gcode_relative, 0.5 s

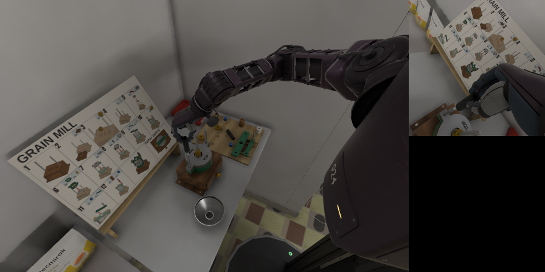R 454 -183 282, 0 5 -100, 98 20 1, 10, tips 12 27 104, 20 51 105, 5 50 105, -9 36 47, -18 35 43. Base. Camera 262 182 742, 22 -63 -74, -96 -29 -4

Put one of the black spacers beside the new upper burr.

G91 G1 X0.0 Y-0.3 Z-12.7 A1.0 B-0.3 C0.0 S0.0
